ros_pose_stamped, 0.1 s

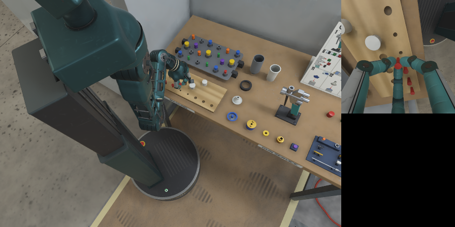R 283 134 56, 0 0 -100, -95 33 0, 9, tips 0 -13 152, 11 6 152, -11 6 152. Base. Camera 44 -425 981, 11 43 -90, 86 -49 -13
pose: {position: {x: 0.2829, y: 0.1344, z: 0.0556}, orientation: {x: -0.581, y: 0.814, z: 0.000, w: 0.003}}
gripper: {position: 0.0088}
thumb: {thumb_x: 0.0000, thumb_y: -0.0132, thumb_z: 0.1519}
index: {index_x: 0.0110, index_y: 0.0064, index_z: 0.1522}
middle: {middle_x: -0.0106, middle_y: 0.0061, middle_z: 0.1522}
base: {forward: 0.0000, left: 0.0000, turn_left: 0.000}

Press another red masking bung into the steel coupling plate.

pose: {position: {x: 0.3190, y: 0.1461, z: 0.0788}, orientation: {x: -0.580, y: 0.814, z: 0.001, w: 0.002}}
gripper: {position: 0.0000}
thumb: {thumb_x: 0.0000, thumb_y: -0.0059, thumb_z: 0.1482}
index: {index_x: 0.0006, index_y: 0.0007, index_z: 0.1461}
middle: {middle_x: -0.0002, middle_y: 0.0005, middle_z: 0.1460}
base: {forward: -0.0001, left: 0.0000, turn_left: 0.000}
